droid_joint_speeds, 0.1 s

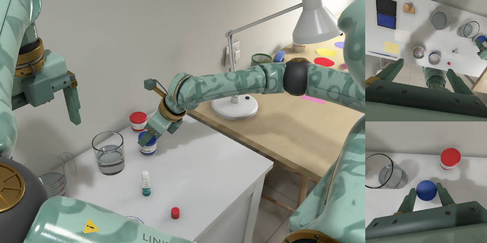R joints 88 20 -82 84 74 -80 -109, 660 -41 61, 53 17 -83, 32 -95 1, 52. L joints 144 41 -112 81 163 -126 81, 540 278 325, 0 0 -100, 0 -100 0, 110. Torso joints 231. Camera 85 444 676, 54 -59 -60, -73 -68 0

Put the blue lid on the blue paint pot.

[0.05, -0.12, 0.01, -0.25, 0.29, -0.12, -0.15, 0.62, 0.00, 0.00, 0.00, 0.00, 0.00, 0.00, 0.00, 0.00, 0.000]
